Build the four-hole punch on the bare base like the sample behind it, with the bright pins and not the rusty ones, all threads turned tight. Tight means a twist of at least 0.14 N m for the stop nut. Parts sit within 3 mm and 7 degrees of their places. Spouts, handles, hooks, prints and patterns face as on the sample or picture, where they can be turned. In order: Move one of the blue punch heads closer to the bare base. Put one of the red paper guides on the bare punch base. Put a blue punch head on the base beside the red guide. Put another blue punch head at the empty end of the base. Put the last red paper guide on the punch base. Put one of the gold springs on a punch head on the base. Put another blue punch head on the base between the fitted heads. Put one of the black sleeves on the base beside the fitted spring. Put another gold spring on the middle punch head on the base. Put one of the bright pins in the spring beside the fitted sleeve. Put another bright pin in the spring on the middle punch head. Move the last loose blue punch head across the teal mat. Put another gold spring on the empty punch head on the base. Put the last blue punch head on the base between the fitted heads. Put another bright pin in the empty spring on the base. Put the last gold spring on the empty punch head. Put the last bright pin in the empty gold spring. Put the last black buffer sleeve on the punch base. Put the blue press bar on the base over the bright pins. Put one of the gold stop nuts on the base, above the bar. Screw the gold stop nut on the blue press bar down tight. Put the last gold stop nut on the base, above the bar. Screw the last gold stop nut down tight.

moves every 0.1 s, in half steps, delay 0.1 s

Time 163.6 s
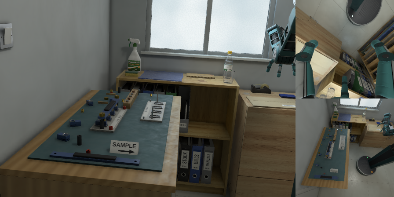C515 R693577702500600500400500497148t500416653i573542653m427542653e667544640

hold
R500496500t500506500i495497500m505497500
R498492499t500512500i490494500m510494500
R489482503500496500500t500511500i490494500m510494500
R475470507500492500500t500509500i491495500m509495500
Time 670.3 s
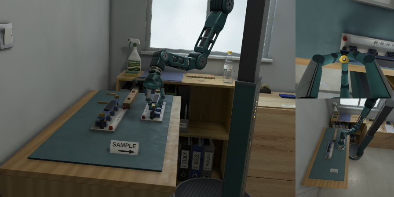C515 R507612631500600500560500580019t500482652i514508651m484509652e570563685

Ri481488488m521486486
R500500500500502500500
hold
Rt500515493i483490490m518488489
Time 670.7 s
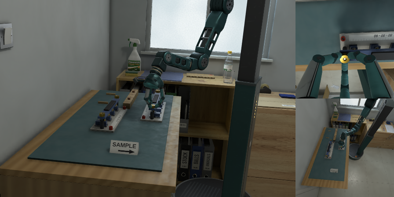C515 R507612630500600500564500576020t500482652i515509651m484509652e570563685

R500498500t500506497i493495496m508495496
Rt500499500i500500501m499500500
R500498500t500499500i501500500
R500498500500498500500t500499500i501501500m499501500
R500500500500470500500t500498499i501501499m499501499
R500500500502434501500t500496499i503501499m497502499
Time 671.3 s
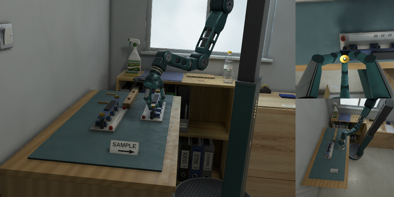C515 R507612630500600500562500578025t500480652i518510652m482511652e569563685

R500500500500412500500t500497500
R500500500501408498500t500497501i503502501m498501501
R497500501500408500500t500498501m498501501
R497498501498406499500i502501501
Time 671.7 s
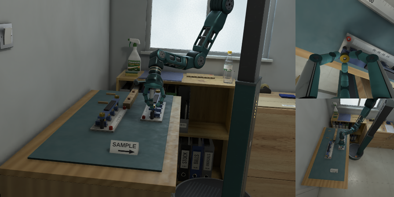C515 R508612630500600501513499599031t500476652i520511651m479512651e564561684

R500498500499406497500
R500500500500410500500t500499500
R500500500500438500500
hold
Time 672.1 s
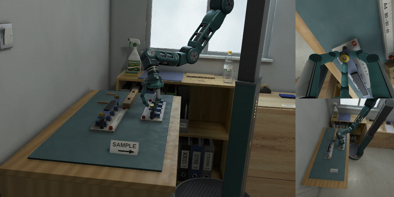C515 R508612631500600500442500581034t500475652i521512652m478513652e553552679

R498498499500496500500
R500500500
Rt500501500m501500500
R500502500t500504500i497498500m503498500
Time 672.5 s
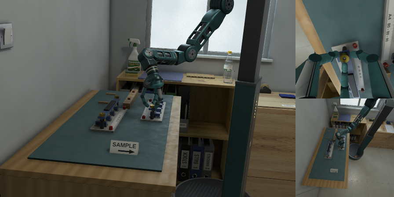C515 R507612630500600500438500578034t500474652i521512652m478513652e552552679

R500504500
Rt500504500i497498500m503498500
Rt500504500i497498500m504498500
Rt500504500i497498500
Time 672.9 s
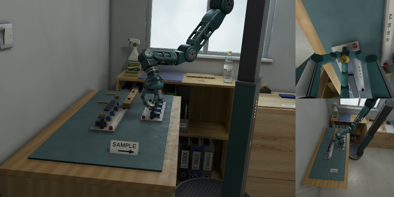C515 R507612630500600500438500578025t500479652i518510652m482511652e552552679

R500500500500502500500t500499500i497498500m504498500
R500502500500530500500t500505498i494496497m506496497
R500502500500568500500t500513494i485491491m515491491
R500502500500590500500t500518491i481489488m521488487
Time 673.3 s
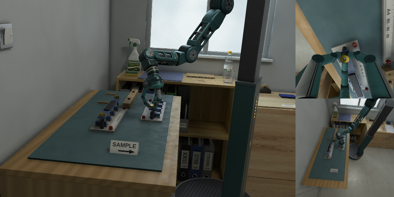C515 R507612630500600501458499591021t500481652i515509651m484509652e556555681

R500500500500596500500i481489488m521488487
R500500500499594502500t500518491i480488488m522487487
R501500498499594502500i481489489m521487487
R500500500499596502500t500518491
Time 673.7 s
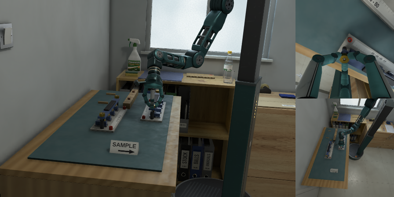C515 R507612631500600501517499598020t500481652i515508651m484509651e563560684

R500500500500594500500
R501500496499564502500
R501500498499526502500m522486486
hold
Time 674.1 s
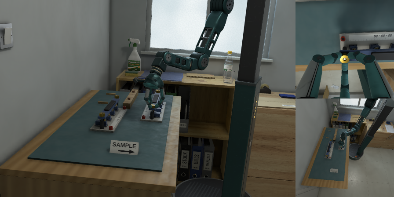C515 R507612630500600500566500575020t500482652i515509651m484509652e570563685

R500500500500502500500
hold
Rt500515493i483490490m519488489
R500498500t500506497i492496496m508495496
Rt500499500i500500501m499500500
R500496500t500499500i501500500
R500498500500500500500t500499500i501501500m499501500
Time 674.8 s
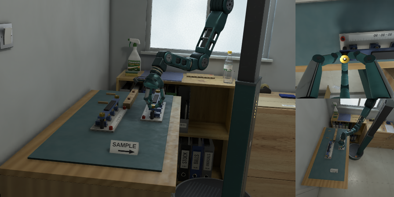C515 R507612630500600500566500575023t500480652i516509652m482510652e570563685

R500500500501470498500t500498499i501501499m499501499
R500500500501432498500t500496499i503502499m497502499
R500500500500410500500
R500500500500406500500t500497501i503502501m498501501
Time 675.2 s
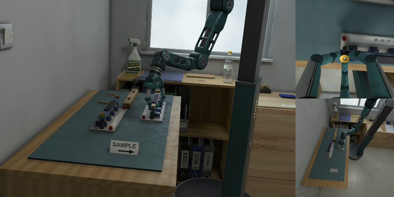C515 R508612630500600501539499592028t500477651i519511651m480511651e566562685

R498500499498404499500m499501501
R497500501498404499500t500499501i502501501
R498498499500406500500
R498498499500406500500t500499500m499500500
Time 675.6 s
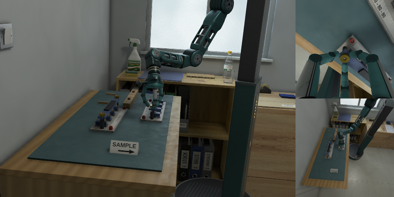C515 R508612631500600500469500595033t500475652i521512652m478512652e557556682

R498500499500406500500
R500500500501408498500
R501498498501436498500
R500498500
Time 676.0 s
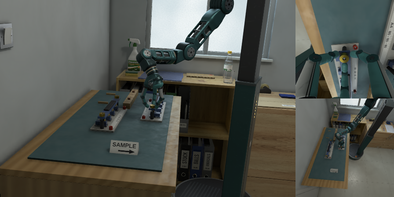C515 R507612630500600501417500556034t500474652i522512652m478513652e547546675

R501500503500496500500
hold
R500500500t500501500i499499500m501499500
R498502499t500504500i496498500m504498500
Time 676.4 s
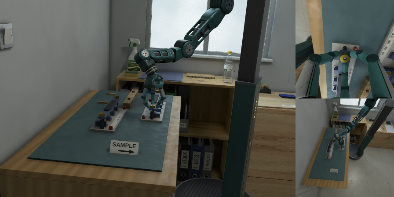C515 R508612631500600500414500551035t500474652i522512652m478513652e547546675

R498504499
Rt500504500i496498500m504498500
Rt500504500i496498500m504498500
Rt500504500m504498500
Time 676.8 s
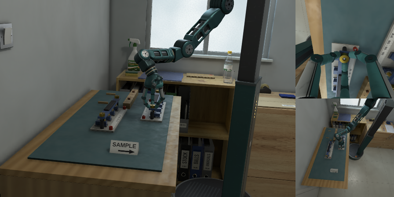C515 R507612630500600500414500551025t500479652i518510652m482511652e547545675

R502502501500502500500t500501499i498499499m502499499
R500502500500534500500t500508496i489494494m511494494
R500502500500574500500t500515492i481489488m519489488
R500500500500596500500t500518491i478487486m522487486
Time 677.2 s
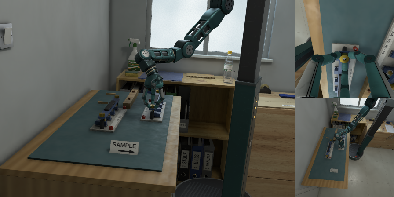C515 R507612630500600501424500565021t500480652i515509651m484509652e551550678

R502500501500600500500i479488487
R504500499499602502500t500518491i482489489
R503500499499604502500
R503500499499602502500
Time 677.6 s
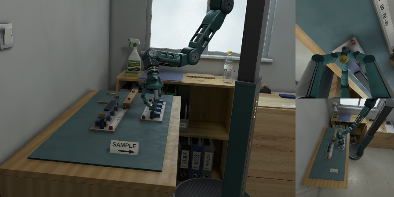C515 R507612631500600501488499599019t500480652i513508651m484509651e562559684

R503500497499598502500
R501500496499568502500
R501500496497530501500
hold
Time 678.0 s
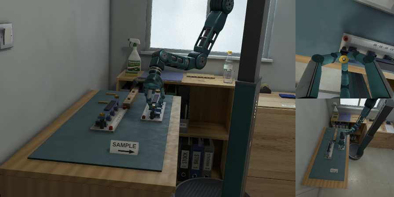C515 R507612631500600500544500590020t500481652i514508651m484509651e568563685

hold
R499498496t500515493i484490490m518488489
Rt500506497i493496496m508495496
R499496497t500499500i499500500m499500500
Ri501500500
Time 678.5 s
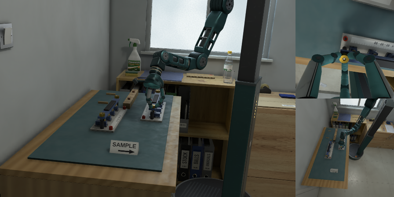C515 R508612631500600500545500589022t500480652i515509651m483510652e568563685

R499492497t500498500i501500500m499501500
R501486498t500497500i501501499m499501499
R502474501t500495500i503502499m497502499
R505460504t500490500i511506500m491505500
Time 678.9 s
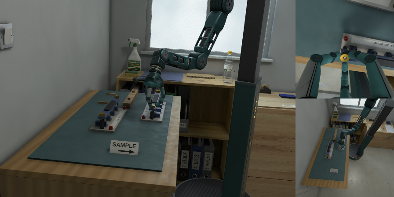C515 R508609630500600500545500589027t500477652i517510651m481511651e568563685

R515446513t500491501m490505501
R528440525t500493501i508505501
R542442538
R553444546
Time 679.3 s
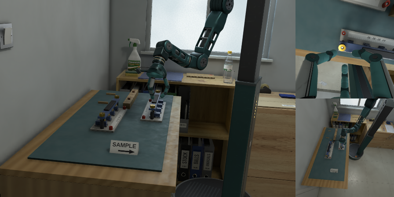C515 R513597635499600499545501589048t500467653i528516652m472516652e571564687

R559450552
R561456553i501501500
R556466549
R548474540
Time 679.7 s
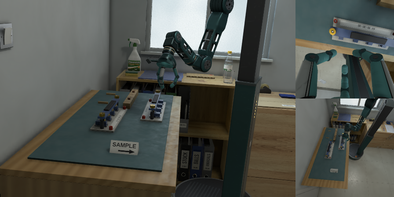C515 R525587646499600499545501589050t500467653i529516652m472516652e578568693

R533484527
R519492514
R506498506
hold
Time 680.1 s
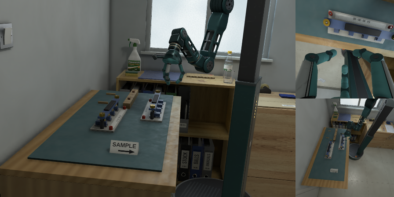C515 R530585650500600500545501589050t500467653i529517652m472516652e580569695

hold
hold
hold
hold
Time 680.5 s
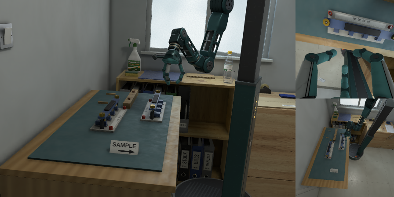C515 R530585650500600500545500589050t500467653i529517652m472516652e580569695

hold
hold
hold
hold
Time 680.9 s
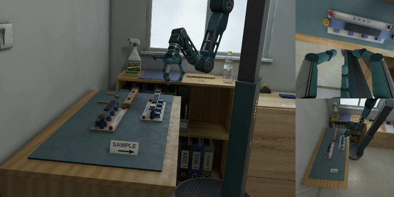C515 R530585650500600500545500589050t500467653i529517652m472516652e580569695

hold
hold
hold
hold
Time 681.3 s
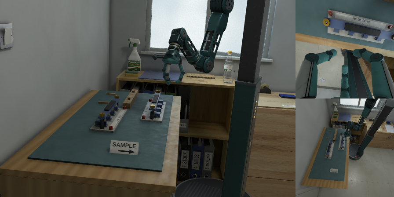C515 R530585650500600500545500589050t500467653i529517652m472516652e580569695

done
